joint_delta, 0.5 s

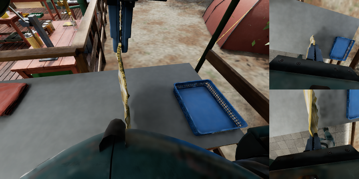R joints 121 20 -71 107 -58 101 96, 298 -12 1331, 10 9 -99, 2 -100 -9, 3. L joints 116 -4 -82 42 -84 106 -132, 552 -14 1332, 17 -1 -99, 0 -100 1, 3. Torso joints 508. Base. Head -8 50. Camera 106 -11 1431, 64 -9 -77, -14 -99 0

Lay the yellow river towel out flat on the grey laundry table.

R496469492502504480529497 L483556505586511504532498 B500500500 E500500
